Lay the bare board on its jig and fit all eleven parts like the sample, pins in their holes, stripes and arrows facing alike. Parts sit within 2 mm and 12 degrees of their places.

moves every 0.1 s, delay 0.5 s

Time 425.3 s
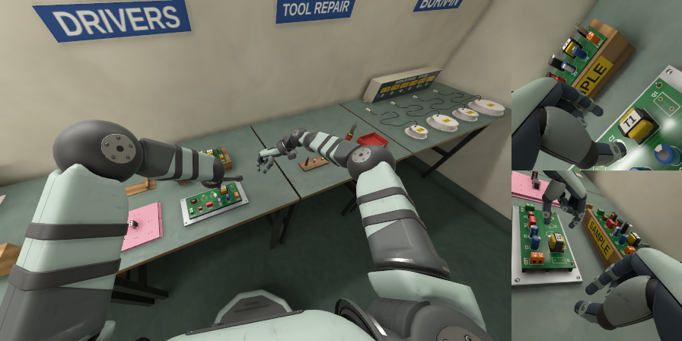C549 R505636369475590465407488535004t513527604i513551606m506537562r491534555e563572315 L457643352500600500539500408025t513486605i513436606m506462558r492465551e443541292

L442499472500501501500e451500470
L442499472
L442500472
L443499473
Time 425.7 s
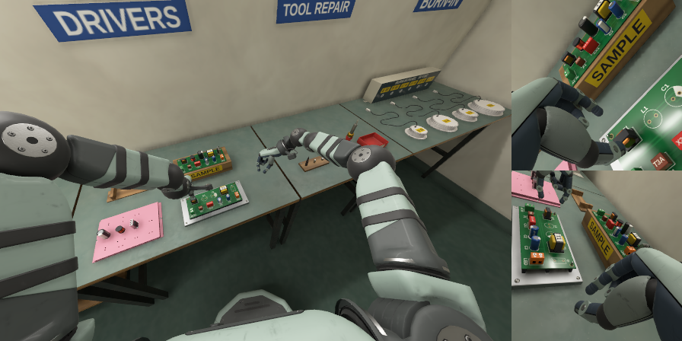C549 R505636369475590465407488535004t513527604i513551606m506537562r491534555e564572315 L433642342500600500539500408023t513486605i513435606m506463562r492466555e425535286

L443499473
L443500472
L445503473
L458514479
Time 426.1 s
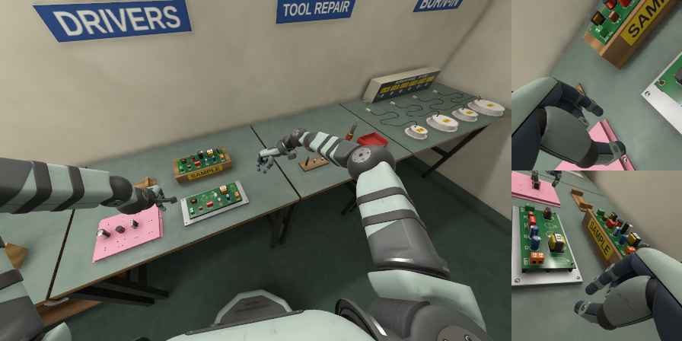C549 R505636369475590465407488535004t513527604i513551606m506537562r491534555e564572315 L409641330500600500538500408023t513486605i513435606m506463562r492466555e404533273

L472525486
L487524493
L497515498
L502505500
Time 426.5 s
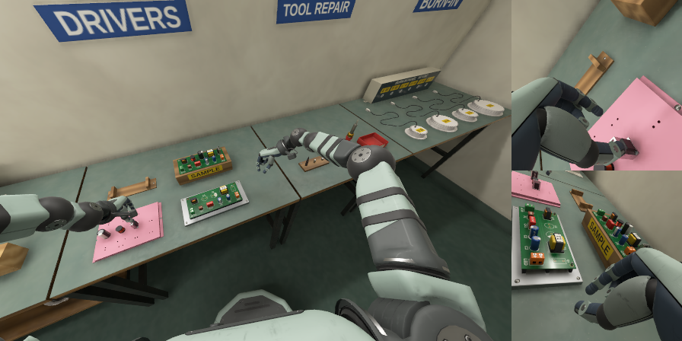C549 R505636370475590465407488535004t513527604i513551606m506537562r491534555e564572315 L385642320500600500538500408023t513486605i513435606m506463562r492466555e390535256

hold
hold
hold
L500499499
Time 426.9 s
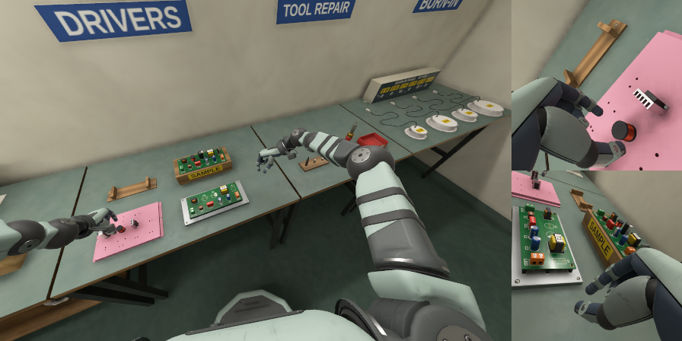C549 R505636370475590465407488535004t513527604i513551606m506537562r491534555e564572315 L372650314501600499538499408023t513486605i513435606m506463562r492466555e383543251

hold
L501502499t500496500i500504500
L500507499t500495500i500506500
L500510499t500495500i500506500e496512504
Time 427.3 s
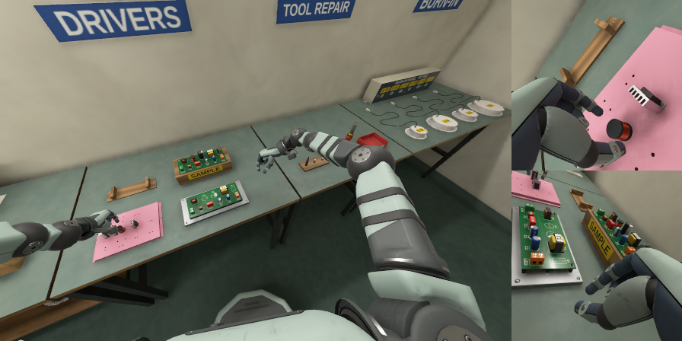C549 R505636370475590465407488535004t513527604i513551606m506537562r491534555e564572315 L372652314500600500538500408023t513486605i513435606m506463562r492466555e382544252

L500510499t500495500i500506500e496511502
L501506499t500495500i500506500
L501502499t500495500i500506500
Lt499495500i500507500
L501499499t499495500i500507500
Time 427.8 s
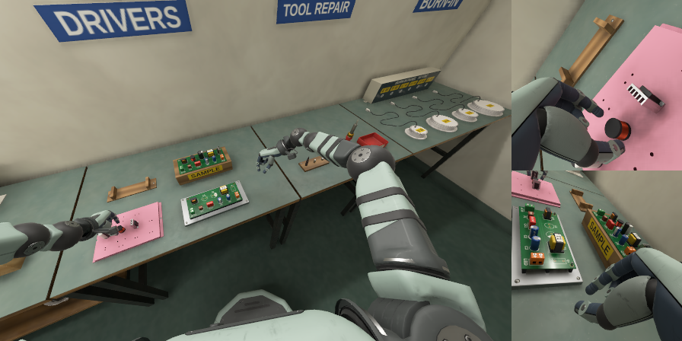C549 R505636370475590465407488535004t513527604i513551606m506537562r491534555e564572315 L372653314500600500538500408019t513483605i513438606m506463562r492466555e382545252

Lt500497499i500504499
Lt501493498i501508497m500500499r500500499
Lt501488496i502512495m500500497r500500497
hold
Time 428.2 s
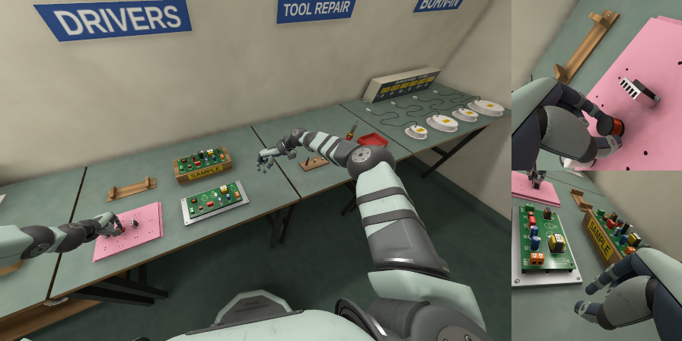C549 R505636370475590465407488535004t513527604i513551606m506537562r491534555e564572315 L372656314500600500538500408010t513478605i513445606m506463562r492466555e381548252

L501498499t501487496i502513496m500500497
L501496499m500500497r500500498
L501493499r500500498
L501490499t501488497m500500497r500500498
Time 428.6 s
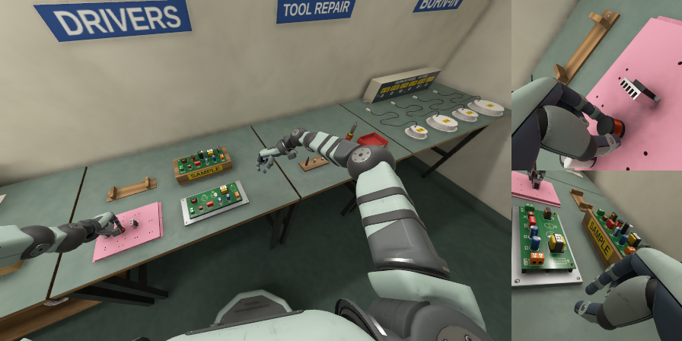C549 R505636370475590465407488535004t513527604i513551606m506537562r491534555e564572315 L372656314500600500538500408008t513476605i513448606m506463562r492466555e381548252

L505483500
L511473503m500500498r500500498
L526471511m500500498
L545481520
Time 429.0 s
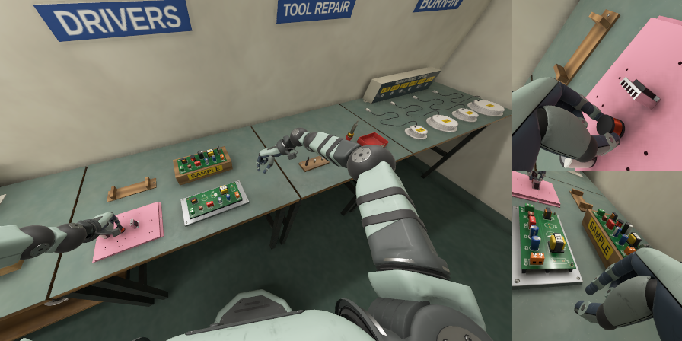C549 R505636370475590465407488535004t513527604i513551606m506537562r491534555e564572315 L372656314500600500538500408007t513475604i513448606m506463558r492466552e381548252

L558491526m500500498r500499498
L563496529
L564497529
L564498527
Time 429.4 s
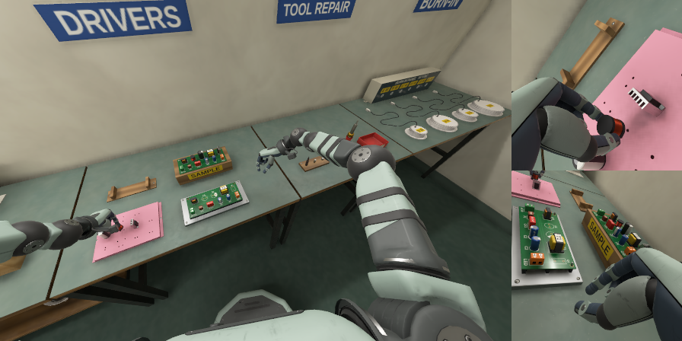C549 R505636370475590465407488535004t513527604i513551606m506537562r491534555e564572315 L374649314500600500538500408007t513476605i513449606m506463556r492466550e383542251

L563497527m500499499r500499499
L563497527e546503537
L563497528
L562499528501499499500
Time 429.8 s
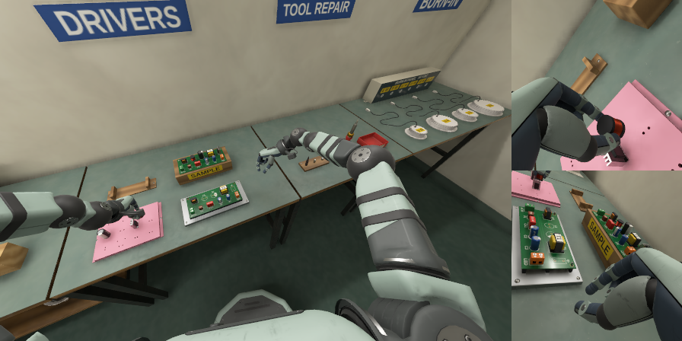C549 R505636370475590465407488535004t513527604i513551606m506537562r491534555e564572315 L395644324500600500538500408007t513476605i513449606m506463553r492465548e394536264

L552506523
L535517514
L517519507
L505512502
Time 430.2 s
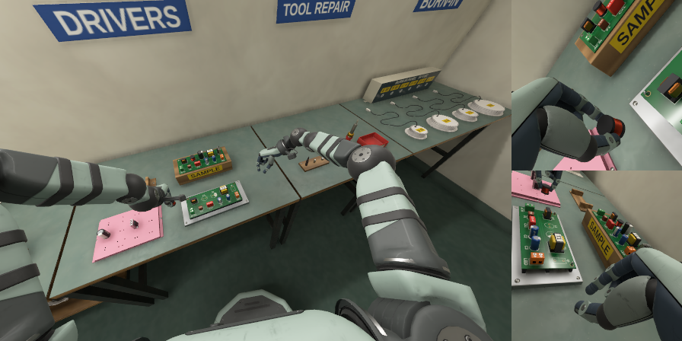C549 R505636369475590465407488535004t513527604i513551606m506537562r491534555e564572315 L421643336499600500538500408008t513476605i513449606m506462553r492464547e413535281

L500503500
hold
hold
hold
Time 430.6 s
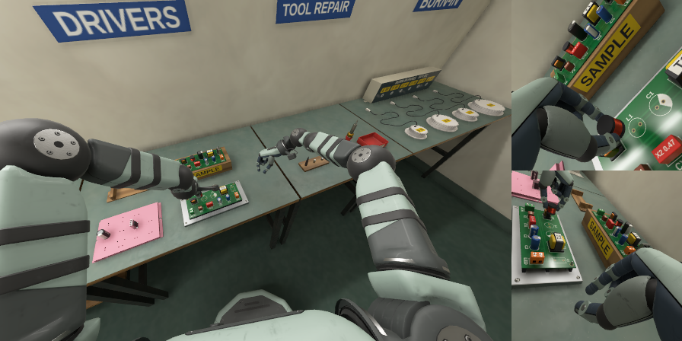C549 R505636369475590465407488535004t513527604i513551606m506537562r491534555e563572315 L442647345500600500539500408008t513476605i513449606m506462552r492464546e430540291

hold
L499500499
L498502498
L498503498
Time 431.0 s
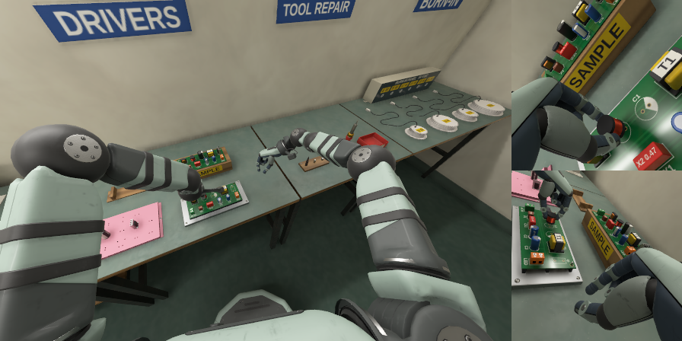C549 R505636369475590465407488535004t513527604i513551606m506537562r491534555e564572315 L444650346500600500539500408008t513476605i513449606m506462552r492464546e432543293

L499503499
L500502499
L500502499
L500502499
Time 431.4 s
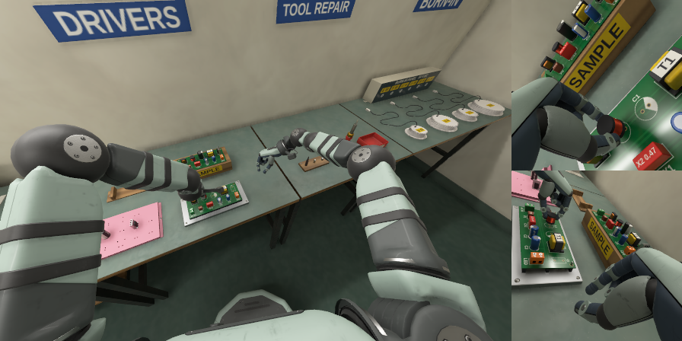C549 R505636369475590465407488535004t513527604i513551606m506537562r491534555e563572315 L444650346500600500539500408008t513476605i513449606m506462552r492464546e432543293

hold
hold
hold
L499501499t501494498i501506498
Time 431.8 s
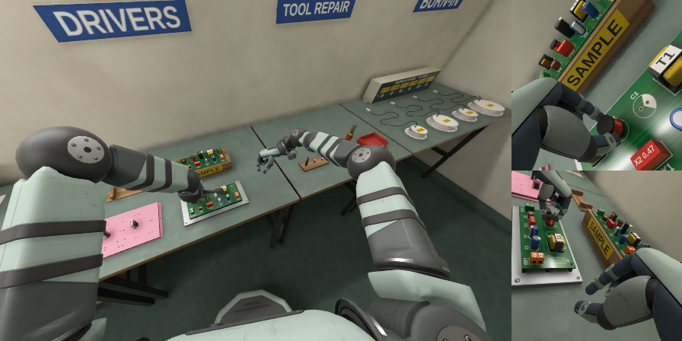C549 R505636369475590465407488535004t513527604i513551606m506537562r491534555e564572315 L443651346500600500539500408008t513476605i513449606m506462552r492464546e432544293

L499502499t501500500i500501500
Lt500501500i500499500
L500500499
Lt500501500i500499500
Li500499500
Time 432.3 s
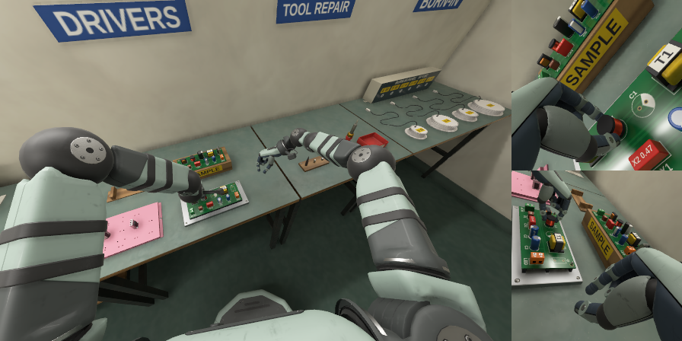C549 R505636369475590465407488535004t513527604i513551606m506537562r491534555e564572315 L443652346500600500539500408008t513476605i513449606m506462552r492464546e432545293

L500498499t500505500i500495500m500500501
L499495498500501500500t500507500i500491500m500500502r500501504
L493485495500504500500t500508500i500490500m500502506
L482478491500509500500t500505500m500502506r500501504
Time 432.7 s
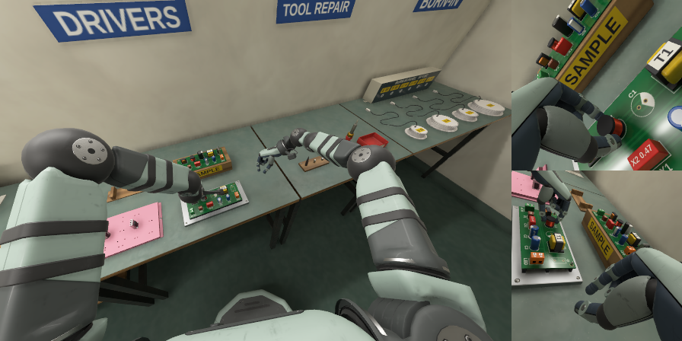C549 R505636369475590465407488535004t513527604i513551606m506537562r491534555e564572315 L443653346500600500539500408011t513478605i513447606m506462552r492464546e432545294

L465480484500518500500t500502500m499501506r500501505
L450489476500526500500m499500505
L442495473500530500500r500501504
L441497473500532500500r500500502e434506453
L442497473500532500500
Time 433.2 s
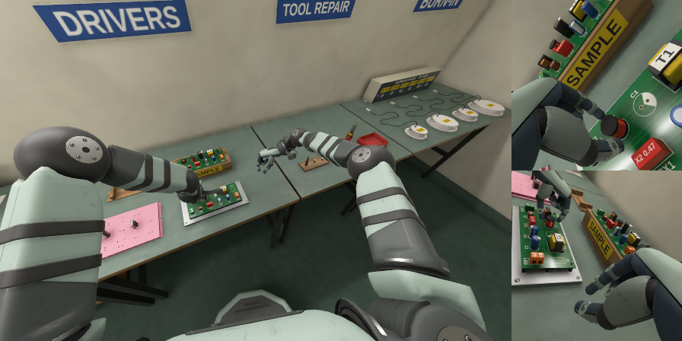C549 R505636369475590465407488535004t513527604i513551606m506537562r491534555e563572314 L442650346500600500537500407020t513484605i513439606m506463555r492465549e430543292

L443496473501532501500
L443496473501532501500
L444496473500532501500
L444497473499532501500
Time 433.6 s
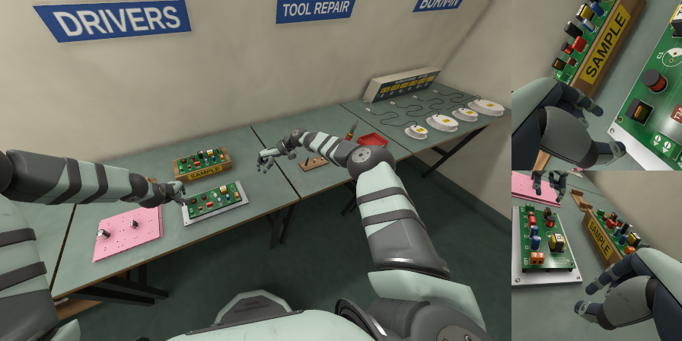C549 R505636369475590465407488535004t513527604i513551606m506537562r491534555e564572315 L424645338500600500505500400023t513486605i513435606m505464562r492466554e408537278

L445497473499532501500
L445497472500532500500
L447498473500531500500
L454505476499526501500
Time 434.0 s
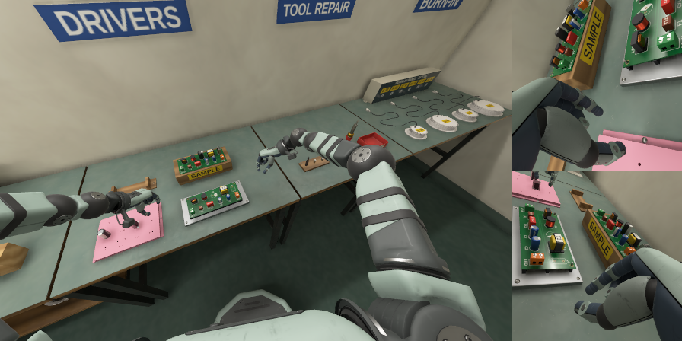C549 R505636370475590465407488535004t513527604i513551606m506537562r491534555e564572315 L400644327501600500460501408024t513486605i513435606m505464562r492466555e389541261

L464511482499520501500
L480513489499512500500
L494510495
L501505498
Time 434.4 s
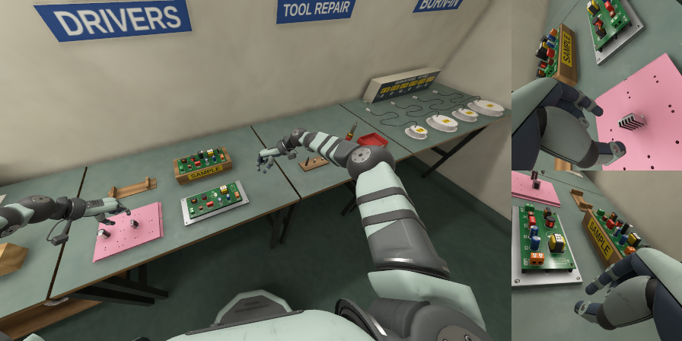C549 R505636370475590465407488535004t513527604i513551606m506537562r491534555e564572315 L376643317500600501424501436024t513486605i513435606m505464562r492466555e382548256

hold
hold
hold
hold
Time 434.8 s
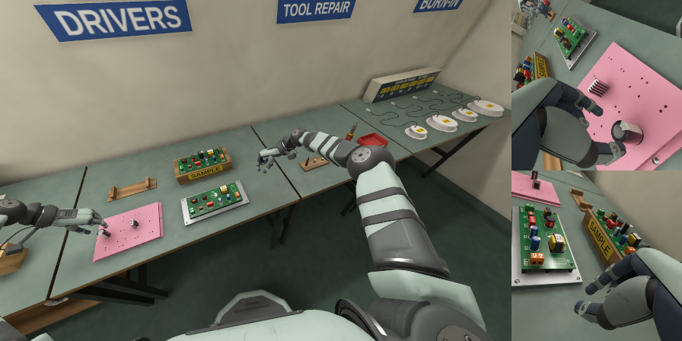C549 R505636370475590465407488535004t513527604i513551606m506537562r491534555e564572315 L361647309501600500408500461024t513486605i513435606m505464562r492466555e379564257

hold
L503498500
L504498500
hold
